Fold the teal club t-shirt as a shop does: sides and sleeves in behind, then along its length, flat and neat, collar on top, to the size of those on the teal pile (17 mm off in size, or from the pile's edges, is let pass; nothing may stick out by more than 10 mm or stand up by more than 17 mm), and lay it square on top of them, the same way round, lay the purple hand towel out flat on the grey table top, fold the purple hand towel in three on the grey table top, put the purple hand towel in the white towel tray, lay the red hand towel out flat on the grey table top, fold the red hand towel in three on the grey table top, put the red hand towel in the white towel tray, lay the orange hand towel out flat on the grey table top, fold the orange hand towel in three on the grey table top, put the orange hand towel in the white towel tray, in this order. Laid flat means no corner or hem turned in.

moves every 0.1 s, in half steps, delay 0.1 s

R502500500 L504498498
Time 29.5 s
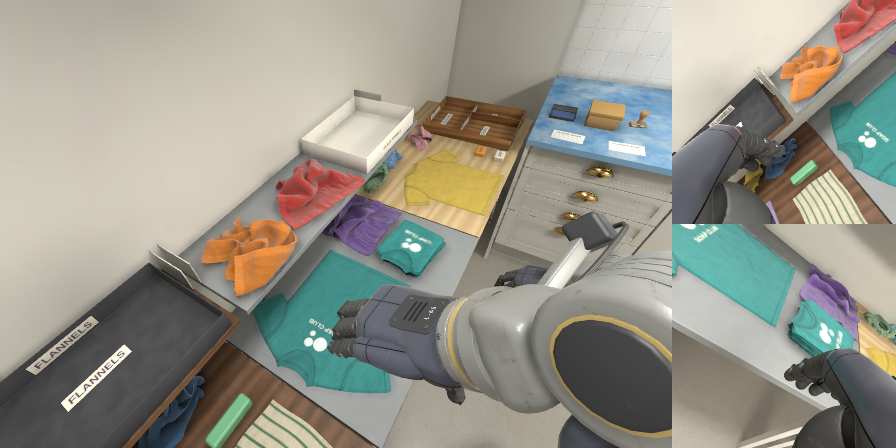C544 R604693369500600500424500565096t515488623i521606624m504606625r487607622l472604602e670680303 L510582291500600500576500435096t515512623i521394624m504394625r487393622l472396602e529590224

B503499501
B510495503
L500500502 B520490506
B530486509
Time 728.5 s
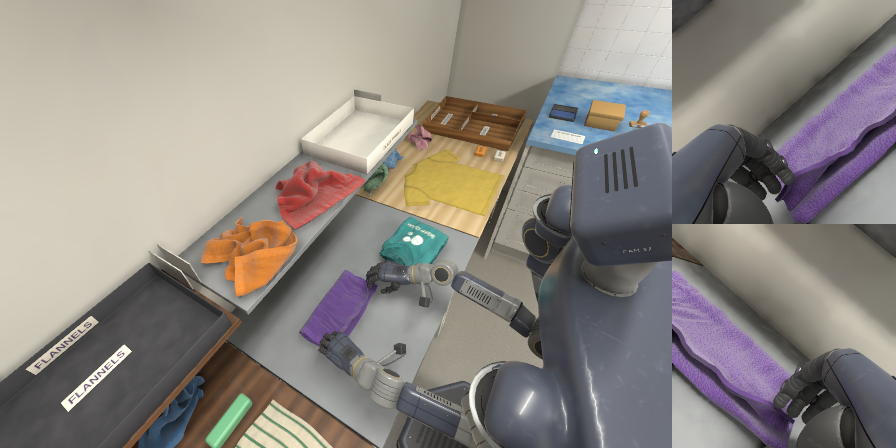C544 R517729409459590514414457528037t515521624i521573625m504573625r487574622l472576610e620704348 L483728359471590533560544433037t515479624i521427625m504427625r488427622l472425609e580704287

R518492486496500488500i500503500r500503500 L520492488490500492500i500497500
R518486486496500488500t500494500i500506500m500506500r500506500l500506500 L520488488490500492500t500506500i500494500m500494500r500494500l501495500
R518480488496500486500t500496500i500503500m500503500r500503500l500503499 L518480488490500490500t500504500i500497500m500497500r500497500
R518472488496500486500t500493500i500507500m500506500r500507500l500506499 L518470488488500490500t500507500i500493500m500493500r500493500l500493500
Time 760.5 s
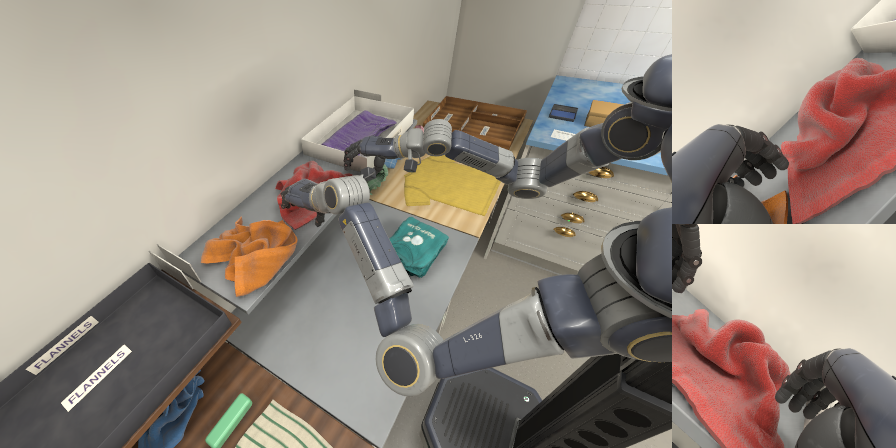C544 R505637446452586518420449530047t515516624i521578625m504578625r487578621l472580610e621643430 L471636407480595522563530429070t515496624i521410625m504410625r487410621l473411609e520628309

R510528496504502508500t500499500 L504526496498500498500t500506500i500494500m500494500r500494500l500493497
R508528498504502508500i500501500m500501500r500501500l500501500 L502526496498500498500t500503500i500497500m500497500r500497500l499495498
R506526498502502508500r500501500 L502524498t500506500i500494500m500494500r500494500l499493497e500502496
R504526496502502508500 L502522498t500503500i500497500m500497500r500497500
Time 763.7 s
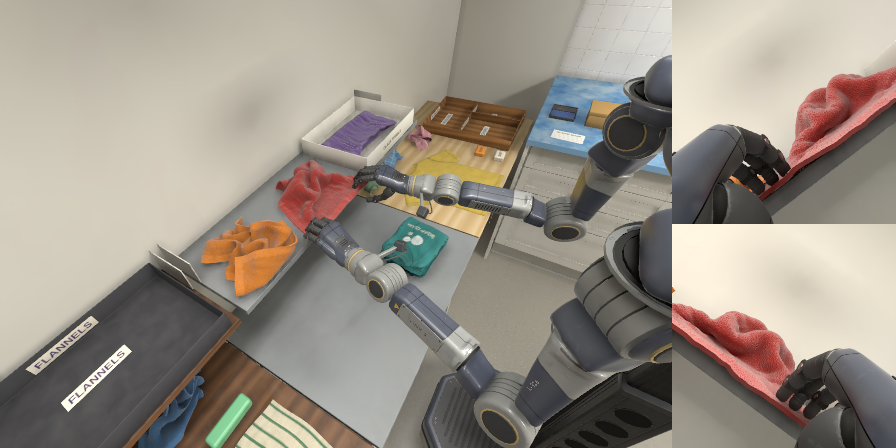C544 R509654444428564528440423523047t515517624i521579626m504579626r487578622l472579609e635655404 L480654401450564558543577452049t515484624i521420625m504419625r488422622l472421609e561654296

Rm500496499 Lt500499500i500501500m500501500
Rm500495499 Lt500495500i500504500m500503500r500503500l500502500
Lt500500501i500501500m500501500r500501500l500501500
Ri500496499 Lt500503500i500503500m500503500r500498500l500497500
Rt500501500i500498500m500498500r500495500l500497500 Lt500502500i500505500m500505500r500501500l500499500
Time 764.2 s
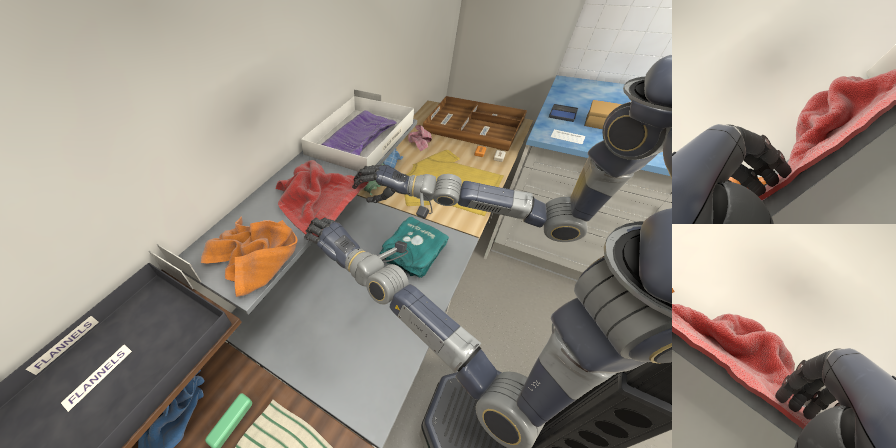C544 R508654444428564528440423523046t515517624i521578626m504578625r487578622l472579609e635655404 L479654401449564558543577452045t515480625i521420625m504420625r488424622l472423609e561654296

R500500500500500502500t500505500i500497500r500494500l500495500 L500498500500500502500t500496499i500502500m500501500r500502500l500501500
R498498500i500495500m500494500r500496500l500496500 L498496500502500504500t500499500i500501500m500501500r500501500l501500500
R496496500502500502500 L498494502t500498500i500505500m500506500r500503500l501503500
R498494502502502504500t500503500m500498500r500496500l500497500 L498492502504500502500t500497500m500505500r500505500l500504500
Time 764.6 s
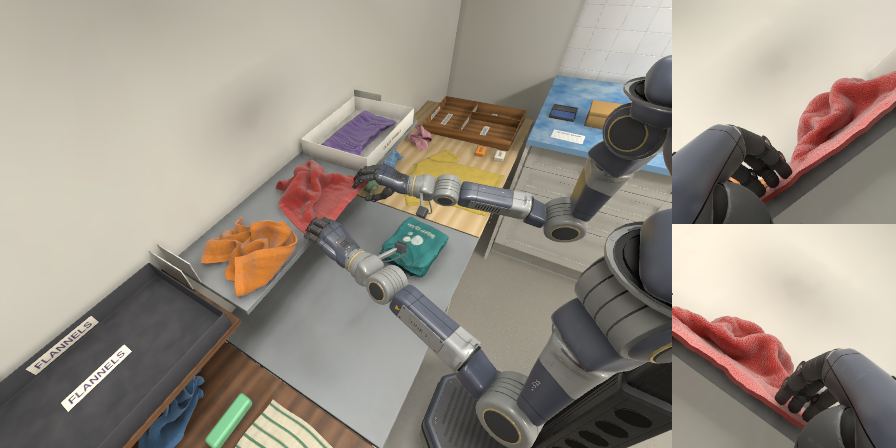C544 R508653444427562528442422522038t515521624i521574625m504575626r487574622l472575609e634655404 L479653401448563558541578453042t515480624i521423625m504423626r488425622l473423609e561654297

R498494500500500504500t500499500i500499500m500498500r500498500l500499500 L500492502504500504500i500505500m500505500
R498494500502500504500t500504500i500495500m500494500r500495500l501496500 L500494500504500504500t500497500i500505500m500506500r500505500l500504500
R500494502502500504500 L500494500t500497500i500505500l500504500
R500494498502500504500t500504500i500495500m500494500r500495500l500495500 L502494500504500502500i500505500m500506500r500505500l500505500
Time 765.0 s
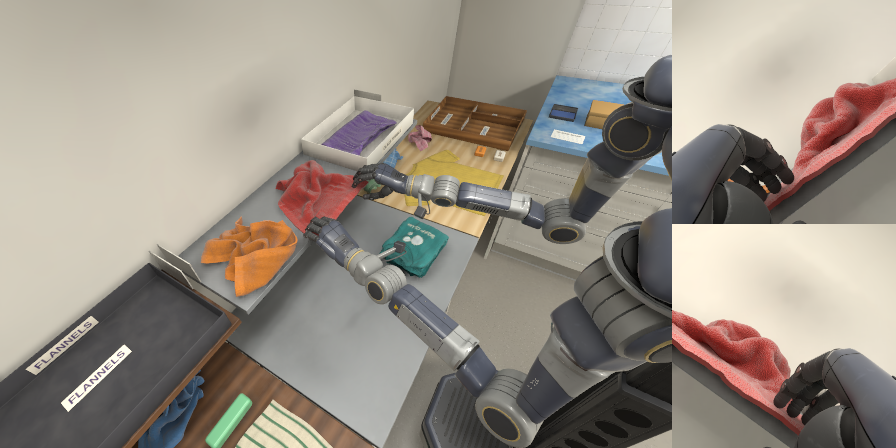C544 R507652445425560529444420522031t515524624i521570625m504570626r487569622l473571609e633655403 L478652402447560560539580455031t515476624i521430625m504430626r488431622l472429609e562654298

R502494500502500506500t500504500i500495500m500495499 L502494500504500504500t500497500i500505500m500505499r500503500l500504500
R500496498t500504500i500495500m500494500r500495500l500495500 L500496500504500504500t500497500i500505500m500506499r500505500l500505500
R500496500502500504500t500504500i500495500 L500496500t500497500i500505500
R502496500502500504500t500505500i500494500m500495500r500495500l500495500 L502496500504498502500t500496500i500505500m500505500r500505500l500505500
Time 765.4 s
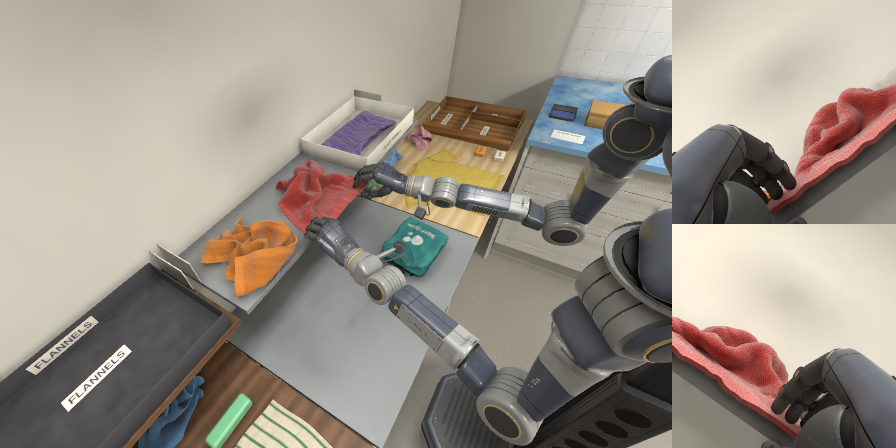C544 R506651445423557530447418521021t515528624i521564626m504564626r487563622l472566609e633655401 L478651402446557562538582457022t515472624i521435625m504436625r488437622l472434609e562654298

R502498500502500504500t500505500 L502496500504500504500t500496500i500505500
R502498500502500504500t500504500i500495500m500494499r500495500l500495500 L502500498504500504500t500496500i500505500m500504500r500504500l500504500
R502500500502500504500t499505500r500497500 Lt499496500i500504500m500504500
R502500500502500504500t500503499i500497499m500498499r500494500l500494500 L502500500502500502500t499496500
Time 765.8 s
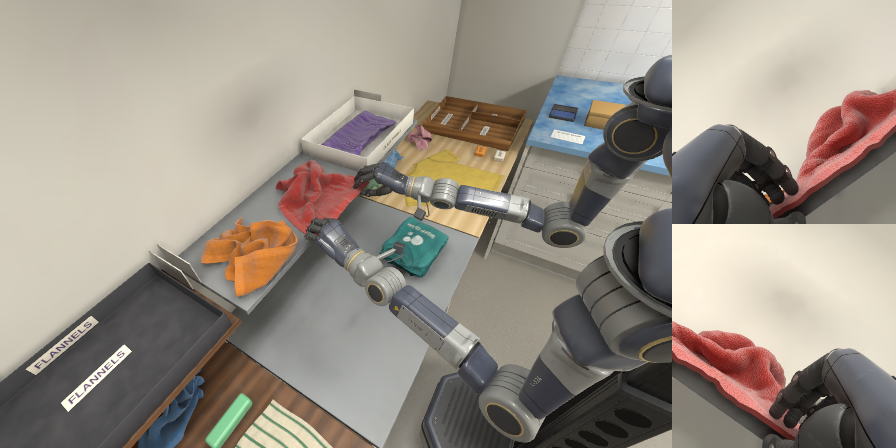C544 R506650445421554531450416519010t515535625i521559626m504560626r487558622l472560609e632656400 L478650402444554563536584460012t515467624i521441626m504440626r488441622l472439609e564655300

Rt500509498i500494498m500496499r500494500l500494500 L502500500502500502500t500498500m500501499r500502500l500502500
Rt501513496i499491497m501495498r500494500 Lt501495499i500505499m500503499r500506500l500506500
Rt501512496 Lt501490497i500508498m500504499r500506500l500506500
Rm500496498l500499500 Lt501487496i499509497m500505499
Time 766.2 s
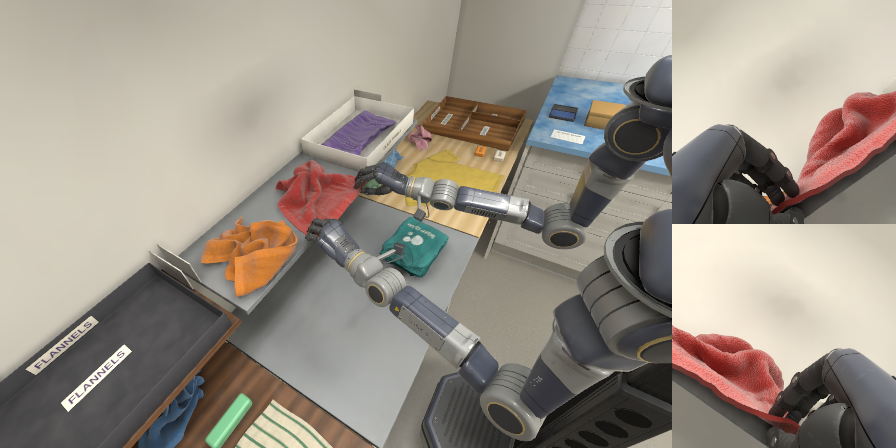C544 R506650445421553531451415519003t515540623i521557625m504558625r487555623l472554609e632656399 L478650402443553564535585461003t516461623i521444625m504442625r488445623l472445610e565655300

Ri500492497l500499500 Li499508497m501505498r500504499l501503500
Rm500496499 Lr500504499
Lt501491497i500508497
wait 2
Lm500505499
Rt501510497
hold
Ri499491497r501496499 Li499509497m500505498l500501500
Rt501510496m500496498l500499500 Lr500503499
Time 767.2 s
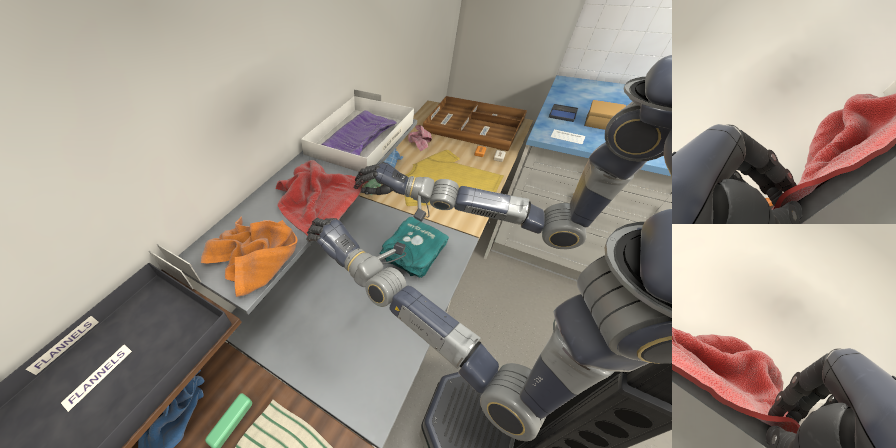C544 R506650445421553531451415519002t516540623i521557625m504557625r487555623l472554609e632656399 L478650402443552564535585461001t516460623i521444625m504443626r487447623l473447610e564655300

R504500498 L502502496
R512490496498498500500r501494498 L508490492
R518478492498494500500m500496499 L516478486t500490496r501503499
R522466490500494500500r500497499 L520468484
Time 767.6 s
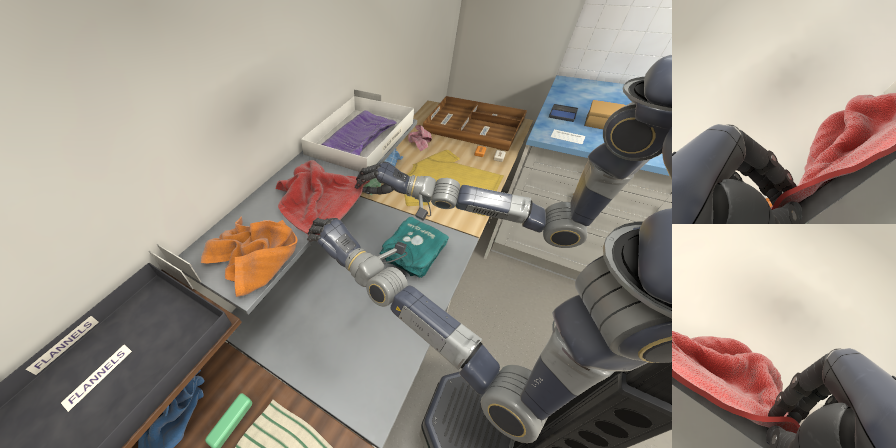C544 R508648444420553529450415518001t516540623i521557625m504555624r488549622l472553609e635655402 L479648401444553563535585460000t516460623i521445625m504445624r487449622l473448610e565655298

R526462488500494500500 L522460482
R526456484500496502500r500501500 L524454482502500502500
R526452482 L524450482
R526444480502498504500 L526444482502500502500
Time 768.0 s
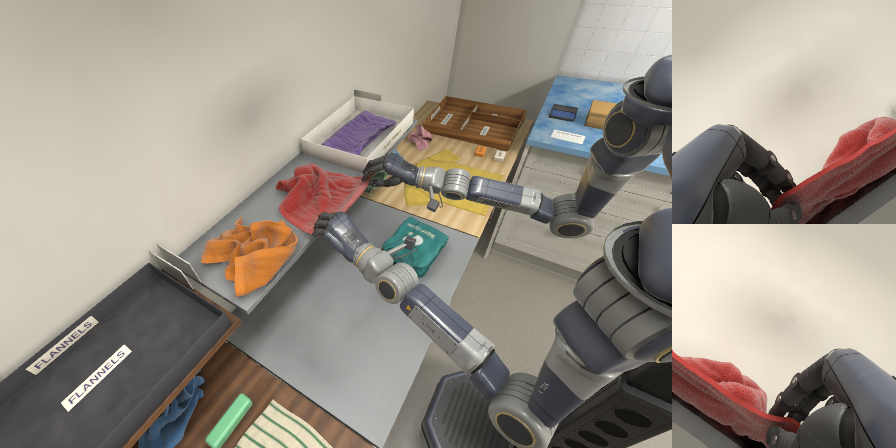C544 R513638441419552527451415517001t516540623i521557625m504555625r488549621l472553609e641654407 L484638398443552564535585461000t516460623i521445625m504446624r488450621l473448610e567655295

R526440482e518494518 L526440482504500502500
R528436482500500504500r500499499e514494520 L528436482504502502500e494498486
R528432482 L528432482502502504500e488498486
R528430482502500504500 L526430480502500504500e490498492
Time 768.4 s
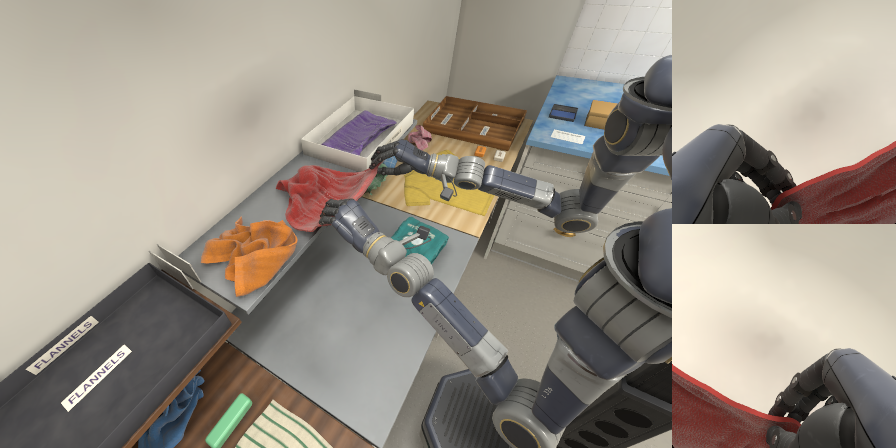C544 R518624438418550527453413516001t516540623i521557625m504555625r488549621l472553609e644653411 L490624394442550565533587463000t516460623i521445625m504446624r488450621l473448610e567655293

R528430482 L528430480504500502500e488496496
R526430482502500504500 L526432482504500502500
R526432482502500504500 L526432484
R524434484502500506500 L524434484504500504500
